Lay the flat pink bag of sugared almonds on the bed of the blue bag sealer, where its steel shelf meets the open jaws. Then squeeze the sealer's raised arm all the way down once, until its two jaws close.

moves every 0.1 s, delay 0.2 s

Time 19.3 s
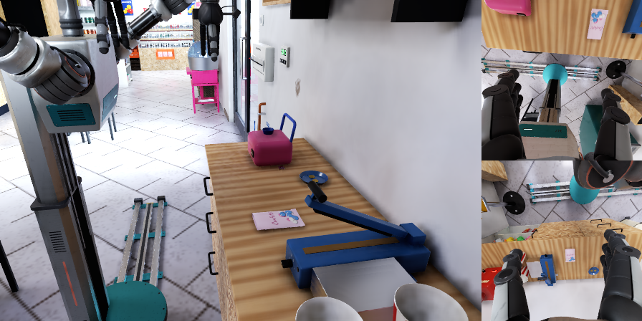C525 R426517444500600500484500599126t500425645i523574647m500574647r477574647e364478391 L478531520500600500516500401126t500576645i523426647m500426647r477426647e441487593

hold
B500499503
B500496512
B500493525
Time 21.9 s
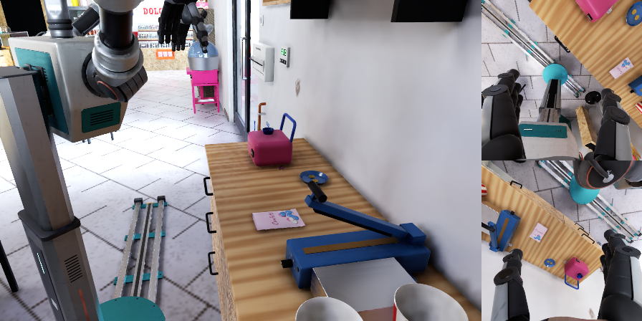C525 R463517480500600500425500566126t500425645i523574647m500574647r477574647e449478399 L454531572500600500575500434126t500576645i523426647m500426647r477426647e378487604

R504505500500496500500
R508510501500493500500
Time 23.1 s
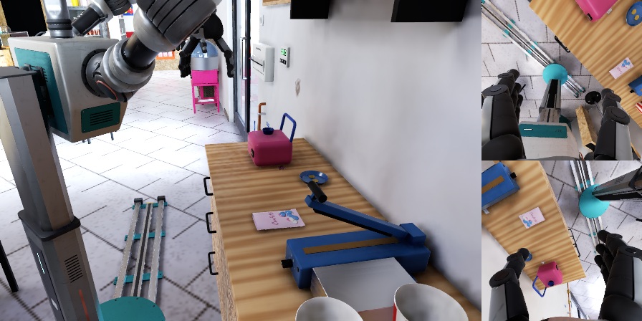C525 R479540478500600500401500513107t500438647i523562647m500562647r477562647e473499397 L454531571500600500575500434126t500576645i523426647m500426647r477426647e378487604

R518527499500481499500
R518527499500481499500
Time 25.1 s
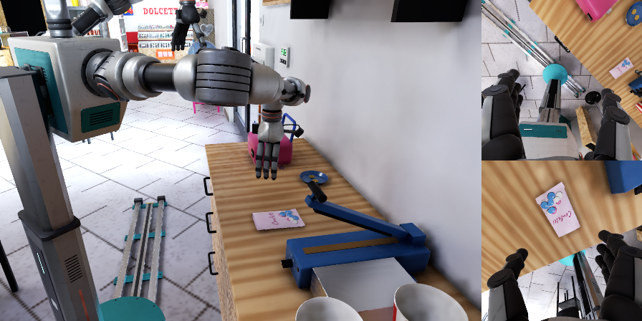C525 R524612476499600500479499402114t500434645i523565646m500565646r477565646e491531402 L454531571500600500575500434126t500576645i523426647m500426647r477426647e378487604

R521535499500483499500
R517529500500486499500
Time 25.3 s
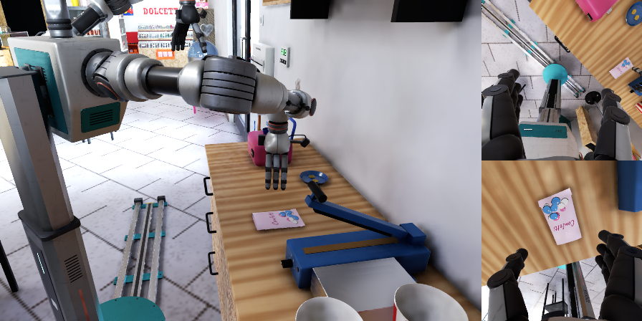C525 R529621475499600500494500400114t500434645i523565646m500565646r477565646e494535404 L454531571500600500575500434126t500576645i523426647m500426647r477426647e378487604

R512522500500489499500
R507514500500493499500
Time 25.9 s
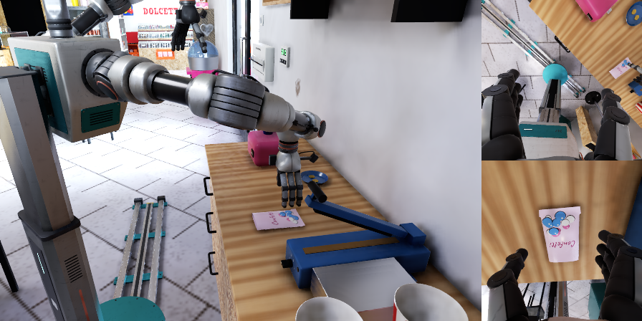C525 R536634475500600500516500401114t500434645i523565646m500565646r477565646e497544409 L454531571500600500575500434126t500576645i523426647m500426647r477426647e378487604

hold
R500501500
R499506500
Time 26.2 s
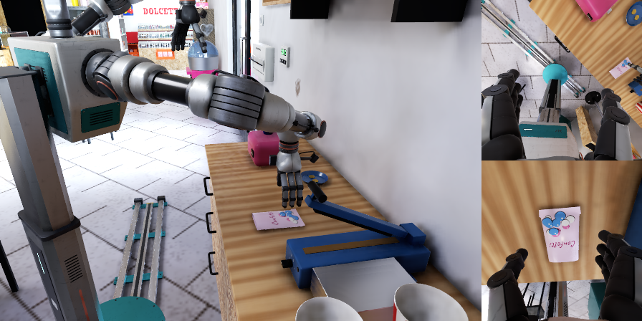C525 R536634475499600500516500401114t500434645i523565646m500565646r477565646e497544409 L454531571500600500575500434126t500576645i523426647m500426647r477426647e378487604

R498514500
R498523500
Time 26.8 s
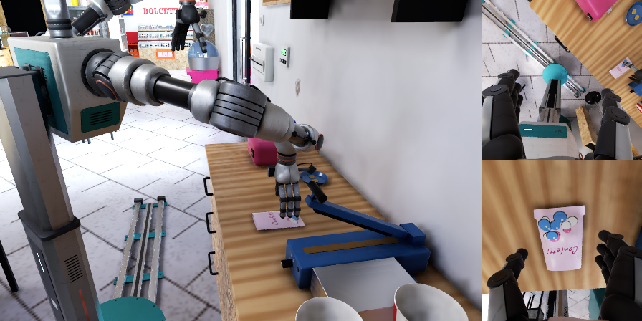C525 R535646475499600500516500401114t500434645i523565646m500565646r477565646e498548411 L454531571500600500575500434126t500576645i523426647m500426647r477426647e378487604

R500517500
R500512500
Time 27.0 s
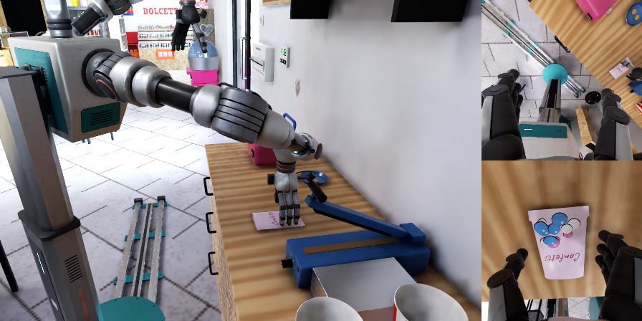C525 R535652475499600500516500401114t500434645i523565646m500565646r477565646e499552412 L454531571500600500575500434126t500576645i523426647m500426647r477426647e378487604

R499510500
hold
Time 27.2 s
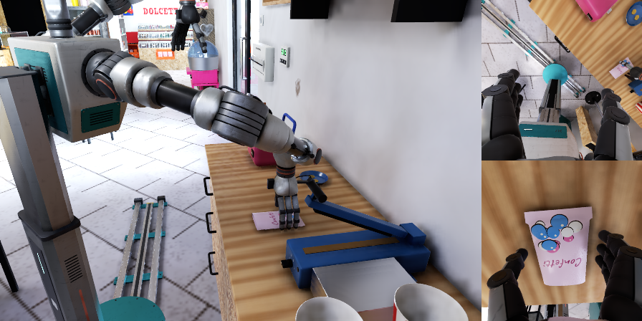C525 R535655475499600500516500401114t500434645i523565646m500565646r477565646e499554413 L454531571500600500575500434126t500576645i523426647m500426647r477426647e378487604

R500501500
hold
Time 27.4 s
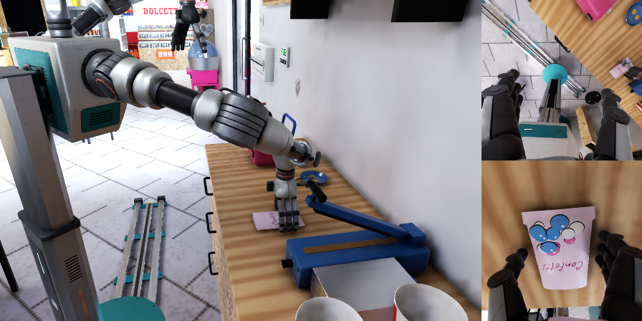C525 R535657475499600500516500401114t500434645i523565646m500565646r477565646e499555414 L454531571500600500575500434126t500576645i523426647m500426647r477426647e378487604

R500500500
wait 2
R500501500
R500503500
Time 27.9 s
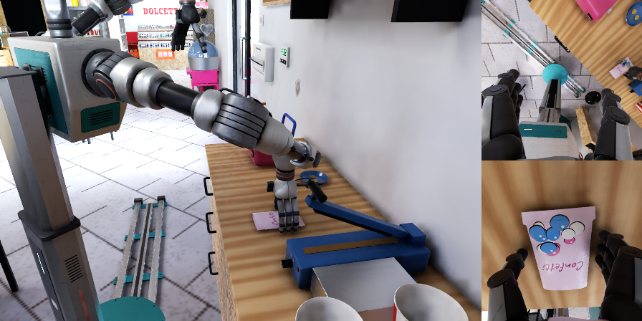C525 R535657475500600500516500401114t500434645i523565646m500565646r477565646e499556414 L454531571500600500575500434126t500576645i523426647m500426647r477426647e378487604

hold
hold
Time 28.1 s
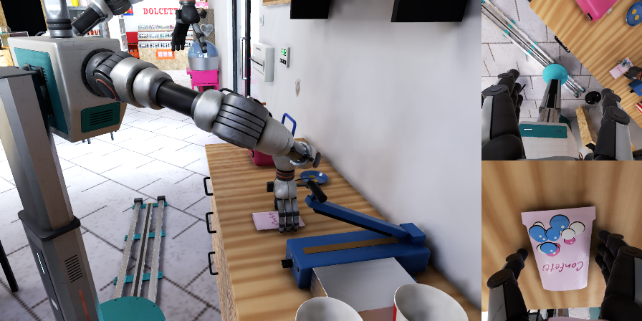C525 R535658475500600500516500401114t500434645i523565646m500565646r477565646e499556414 L454531571500600500575500434126t500576645i523426647m500426647r477426647e378487604

hold
hold
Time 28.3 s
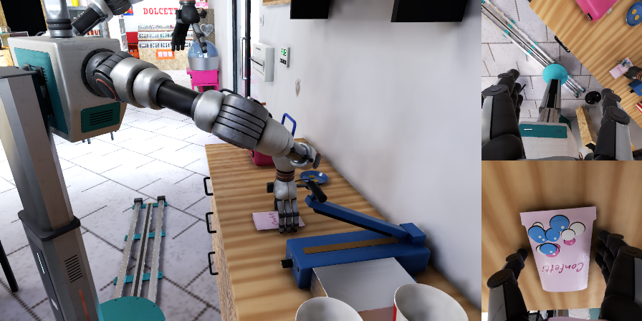C525 R535658475500600500516500401114t500434645i523565646m500565646r477565646e499556414 L454531571500600500575500434126t500576645i523426647m500426647r477426647e378487604

R500501500
R500503500
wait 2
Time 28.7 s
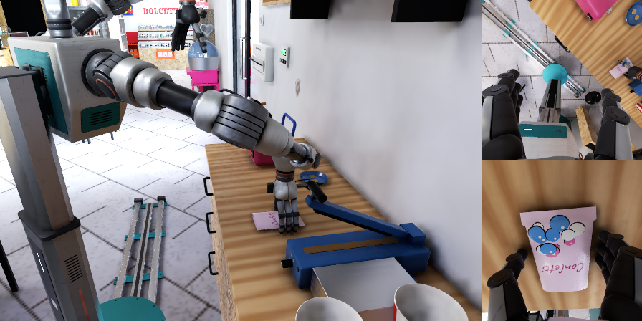C525 R535658475500600500516500401114t500434645i523565646m500565646r477565646e499556414 L454531571500600500575500434126t500576645i523426647m500426647r477426647e378487604

R500499500
R500497500
hold
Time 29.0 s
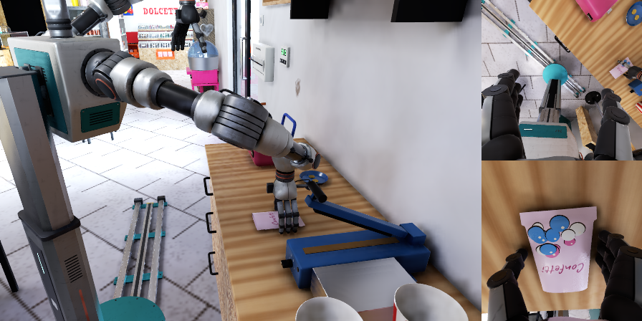C525 R535658475500600500516500401114t500434645i523565646m500565646r477565646e499556414 L454531571500600500575500434126t500576645i523426647m500426647r477426647e378487604

hold
hold
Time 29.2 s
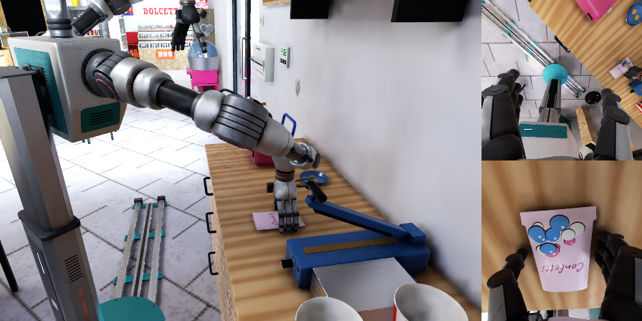C525 R535658475500600500516500401114t500434645i523565646m500565646r477565646e499556414 L454531571500600500575500434126t500576645i523426647m500426647r477426647e378487604

hold
Rt500509502i500488502m500489502r500489502
Rt500522504i500486502m500486502r500486502
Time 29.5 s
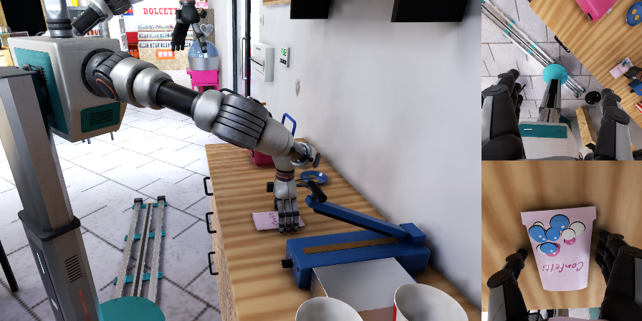C525 R535658475500600500516500401114t500434645i523565646m500565646r477565646e499556414 L454531571500600500575500434126t500576645i523426647m500426647r477426647e378487604

Rt500522504i500486502m500486502r500486502
Rt500522502i500486501m500486501r500486501
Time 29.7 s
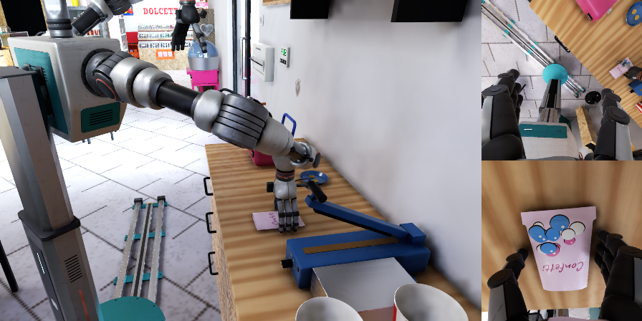C525 R535658475500600500516500401100t500440647i523557648m500558648r477558648e499556414 L454531571500600500575500434126t500576645i523426647m500426647r477426647e378487604

Rt500522501i500486500m500486500r500486500
Rt500522500i500486500m500486500r500486500
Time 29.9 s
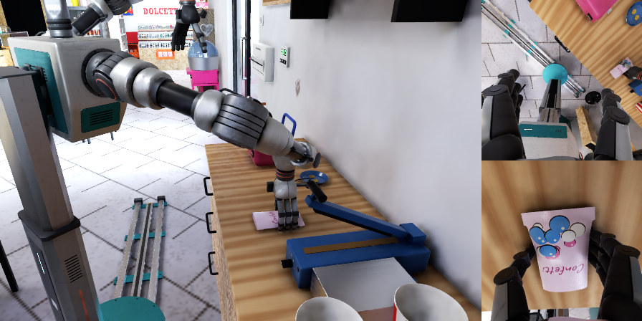C525 R535657475500600500516500401086t500449649i523552648m500552648r477552648e499556414 L454531571500600500575500434126t500576645i523426647m500426647r477426647e378487604

Rt500522499i500488500m500486499r500488500
Rt500522497i500490500m500486498r500490500
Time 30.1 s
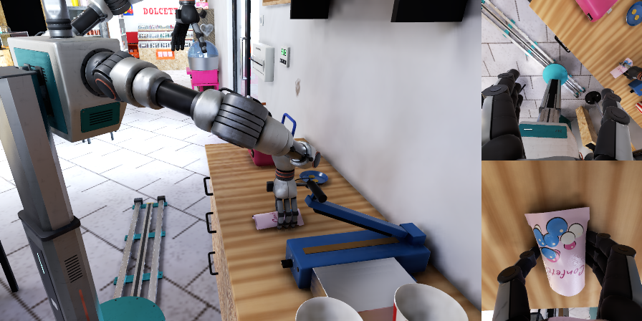C525 R535657475500600500516501401068t500458649i523543648m500543648r477544648e499556414 L454531571500600500576500434126t500576645i523426647m500426647r477426647e378487604

Rt500523495i500490500m500486498r500490500
Rt500525492i500491500m500487497r500490500
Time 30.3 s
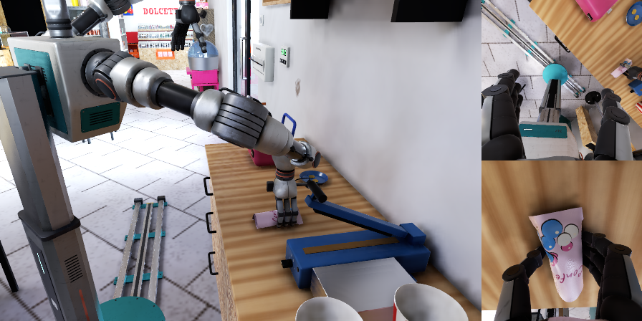C525 R535657475500600501516501401045t500471649i523535648m500534648r477536649e499556414 L454531571500600500575500434126t500576645i523426647m500426647r477426647e378487604

Rt500525489i500491500m500487497r500491500
Rt500523488i500491500m500488497r500491500
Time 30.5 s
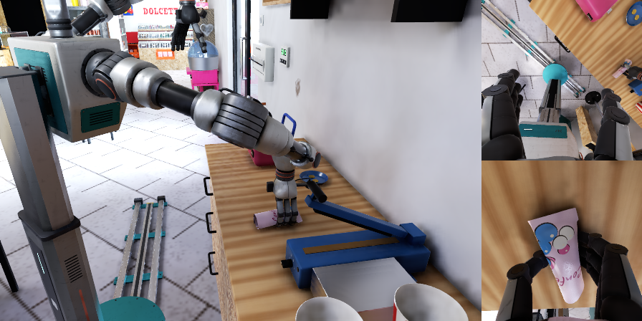C525 R535658475500600500516500401024t500484646i523531648m500526646r477530649e499556414 L454531571500600500575500434126t500576645i523426647m500426647r477426647e378487604

Rt500513494i500492500m500489497r500491499
Rt500505498i500492500m500490497r500491499
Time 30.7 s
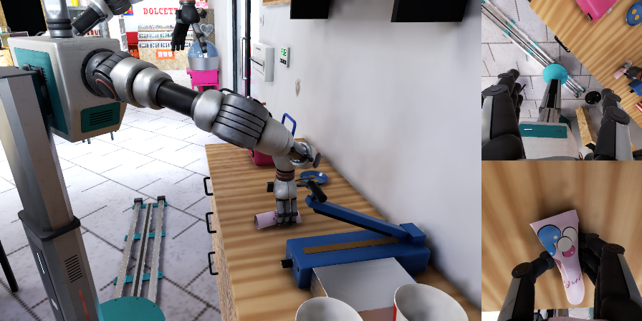C525 R535658475500600500516500401008t500494641i523527649m500520645r477526649e499556414 L454531571500600500575500434126t500576645i523426647m500426647r477426647e378487604

R501500500t500502500i500492500m500489497r500490499
R501494500i500492500r500491499
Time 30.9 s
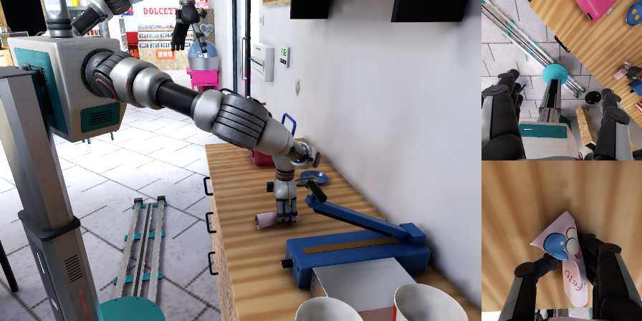C525 R535658475500600500516500401005t500499639i523524649m500521645r477522648e499556414 L454531571500600500575500434126t500576645i523426647m500426647r477426647e378487604

R500487500i500493499m500489497r500491498
R498479500m500489497
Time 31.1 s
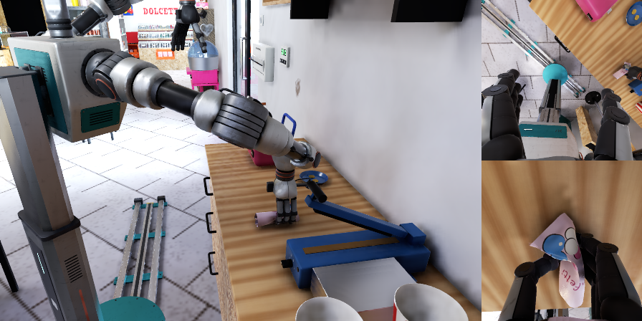C525 R535657475500600500516500401005t500498640i523520649m500520645r477518648e499556414 L454531571500600500575500434126t500576645i523426647m500426647r477426647e378487604

R496474500m500489497
R494471499m500489497
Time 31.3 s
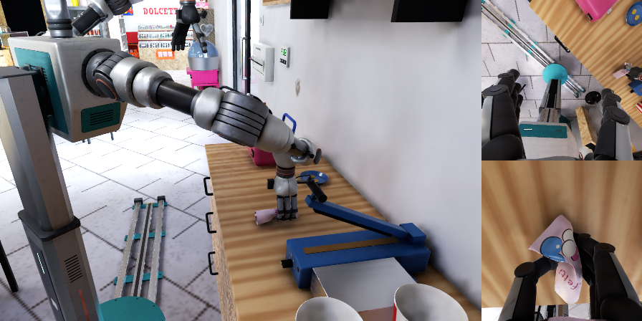C525 R535654475500600500516500401005t500497641i523517649m500519645r477515648e499554413 L454531571500600500575500434126t500576645i523426647m500426647r477426647e378487604

R491470499i500498500m500488496
R486468497r500496499
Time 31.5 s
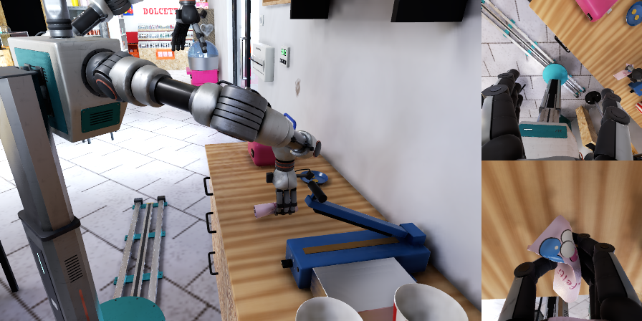C525 R534646475500600500516500401005t500496641i523516648m500518646r477514648e498548411 L454531571500600500575500434126t500576645i523426647m500426647r477426647e378487604

R481467496m500488496
R480470497
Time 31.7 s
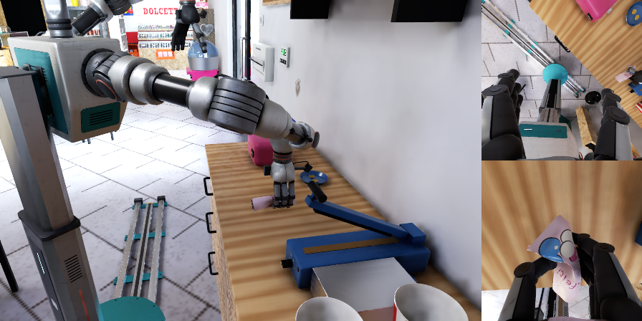C525 R532641474500600500516500401005t500496642i523516649m500518646r477514647e497546409 L454531571500600500575500434126t500576645i523426647m500426647r477426647e378487604

R481475497m500488496
R485483497
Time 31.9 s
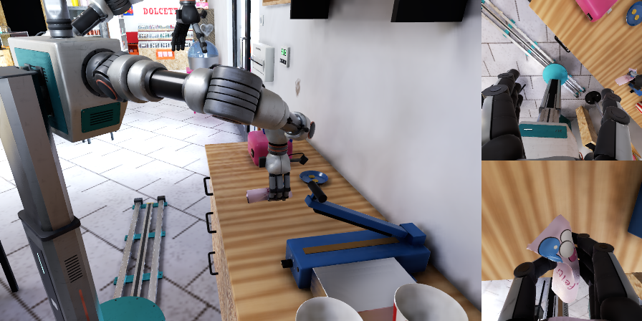C525 R527633473500600500516500401005t500495642i523516649m500517646r477513648e496540407 L454531571500600500575500434126t500576645i523426647m500426647r477426647e378487604

R491490498
R497496499m500488495
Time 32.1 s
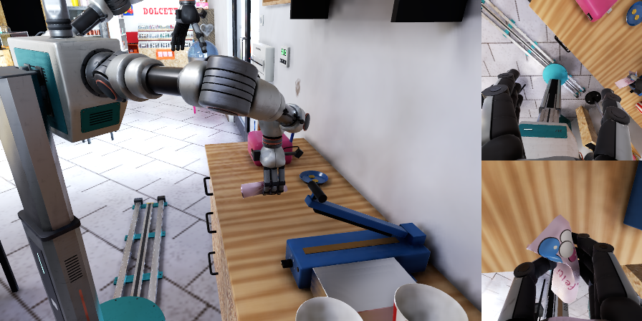C525 R522628473500600500516500401004t500495642i523516649m500517646r477513647e493534404 L454531571500600500575500434126t500576645i523426647m500426647r477426647e378487604

hold
hold
